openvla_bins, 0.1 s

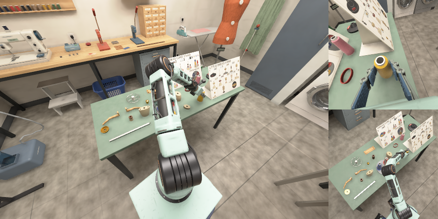R 328 -134 971, 56 16 81, 60 59 -54, 45. Base. Camera 705, 0 -67 -74

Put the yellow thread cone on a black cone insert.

128 125 125 128 128 128 67 128 128 128
